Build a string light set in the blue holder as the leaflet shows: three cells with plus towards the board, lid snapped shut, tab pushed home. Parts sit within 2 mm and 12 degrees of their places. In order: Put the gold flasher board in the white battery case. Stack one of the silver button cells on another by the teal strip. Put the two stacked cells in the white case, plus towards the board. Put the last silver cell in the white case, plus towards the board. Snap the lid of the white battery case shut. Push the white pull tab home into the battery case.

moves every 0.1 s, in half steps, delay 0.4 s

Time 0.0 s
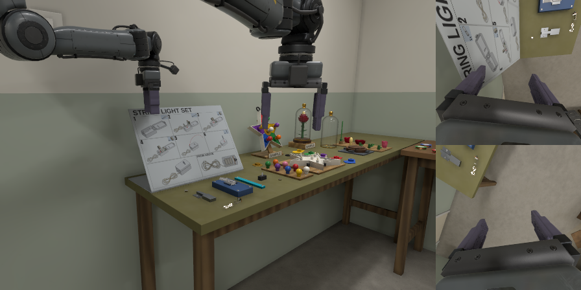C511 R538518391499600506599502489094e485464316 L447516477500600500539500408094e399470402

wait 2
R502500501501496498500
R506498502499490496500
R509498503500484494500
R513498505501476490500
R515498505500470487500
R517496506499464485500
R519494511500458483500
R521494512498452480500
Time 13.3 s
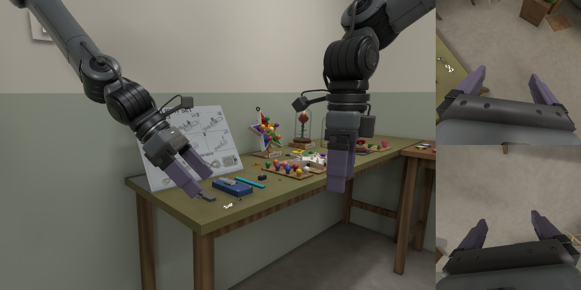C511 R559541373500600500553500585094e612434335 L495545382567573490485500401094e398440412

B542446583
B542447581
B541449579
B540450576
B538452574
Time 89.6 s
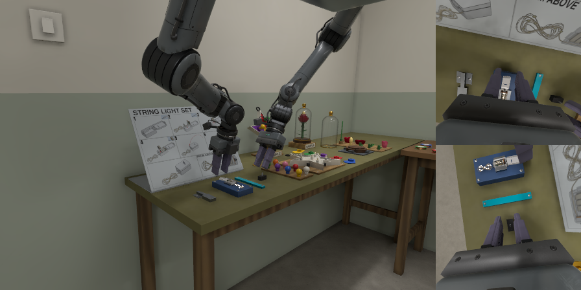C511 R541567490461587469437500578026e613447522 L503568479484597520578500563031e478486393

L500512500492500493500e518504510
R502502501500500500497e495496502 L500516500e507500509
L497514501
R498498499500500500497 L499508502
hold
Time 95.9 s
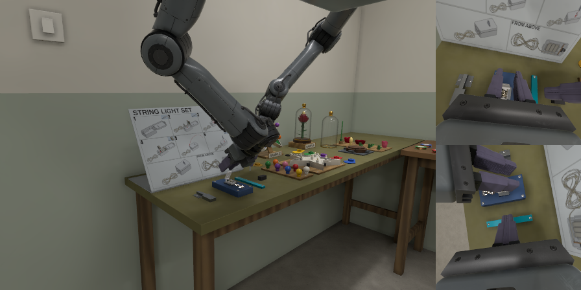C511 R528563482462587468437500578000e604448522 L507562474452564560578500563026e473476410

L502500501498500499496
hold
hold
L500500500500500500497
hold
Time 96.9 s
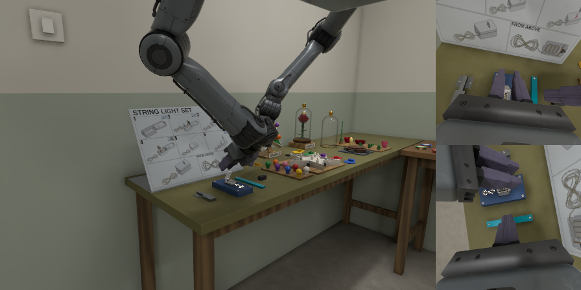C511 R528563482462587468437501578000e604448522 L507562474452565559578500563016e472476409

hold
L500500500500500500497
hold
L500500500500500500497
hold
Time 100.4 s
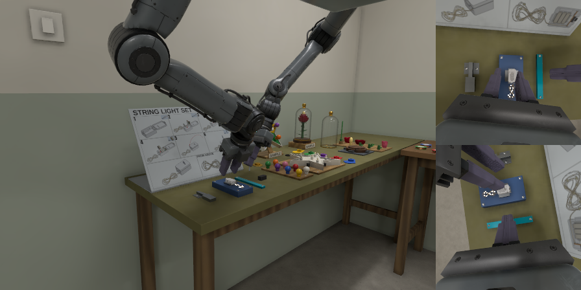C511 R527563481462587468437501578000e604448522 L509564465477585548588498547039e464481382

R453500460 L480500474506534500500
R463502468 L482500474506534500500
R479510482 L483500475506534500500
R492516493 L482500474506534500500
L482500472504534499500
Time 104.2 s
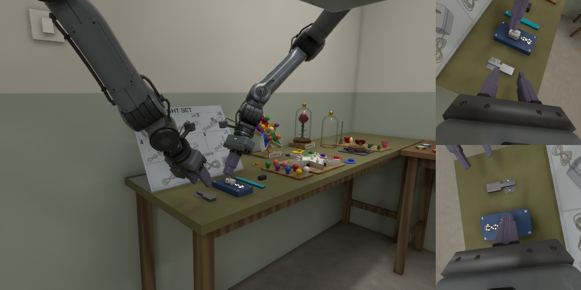C511 R509567467461587468437500578000e587456515 L490563439540574554581500441040e436451364

R505518498
R504518499
R504516499
R504514499
hold
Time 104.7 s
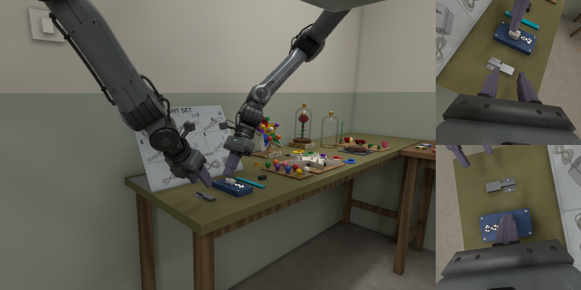C511 R509568467461586468437500578000e587457514 L490563439540574554581500441040e436451364

hold
R503508499
R502502501501500498516
hold
hold
hold
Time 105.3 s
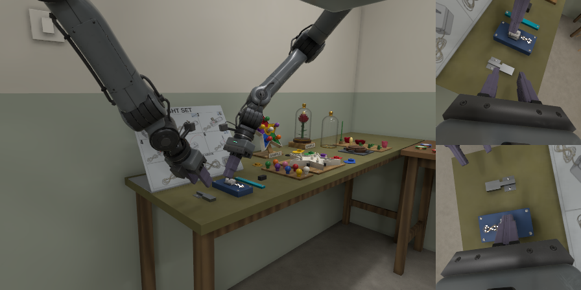C511 R509569467461586468437500578000e586458514 L490563439540574554581500441040e436451364

hold
hold
R498496499
R498482499
R501470503500502500524
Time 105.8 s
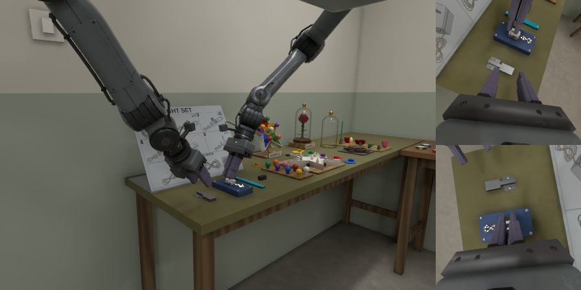C511 R509569467462587468437501578016e586458514 L490563439540574554581500441040e436451364

R513466507500512500500
R523470508500522500500
R533480509500530500500
R536486513500534500500
R538488513500534500500
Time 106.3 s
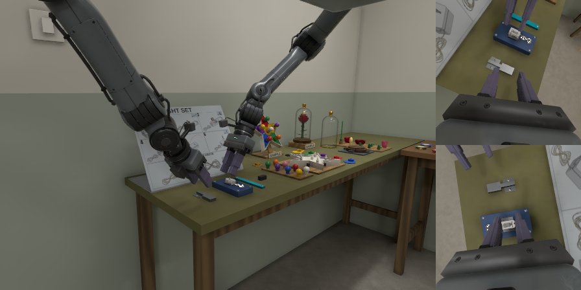C511 R509565467461587469438500579037e587456515 L490563439540574554581500441040e436451364

R538488513499534502500
R540488514499534502500
R540488514500536500500
R540488514502536501500e545498499
R538488513502534501500
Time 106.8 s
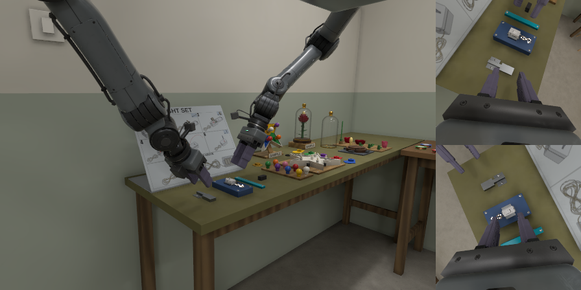C511 R519559470454587482464501593040e601455518 L490563439540574554581500441040e436451364

R536490513500530500500
R529490513500526500500
R522492510500520500500
R515496505500514500500
hold
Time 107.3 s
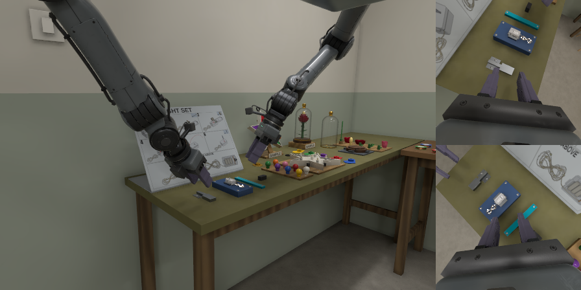C511 R530556474450587498497500600040e615455518 L490563439540574554581500441040e436451364

R502500501500502500500
hold
hold
hold
hold
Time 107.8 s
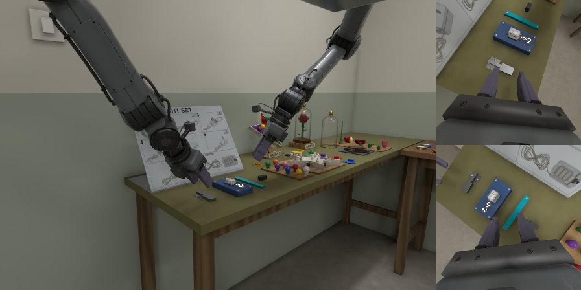C511 R534555476450587505510500599040e621455517 L490563439540574554581500441040e436451364

hold
hold
hold
hold
hold
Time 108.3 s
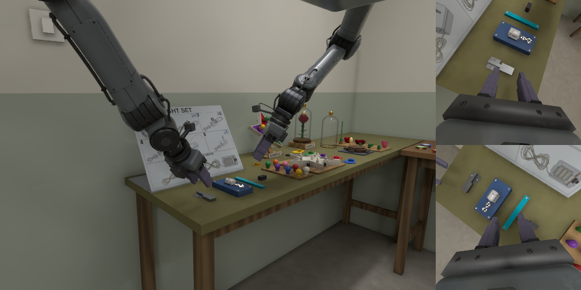C511 R534555476450587505511500599040e621455517 L490563439540574554581500441040e436451364

hold
hold
hold
hold
hold
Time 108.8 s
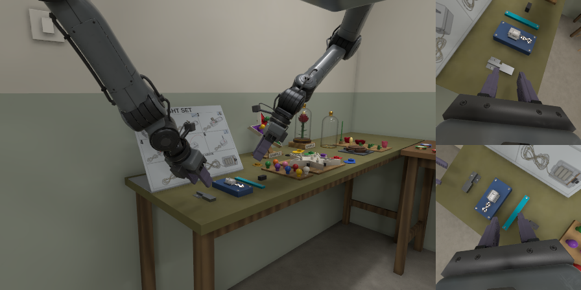C511 R534555476450587505511500599040e621455517 L490563439540574554581500441040e436451364

done
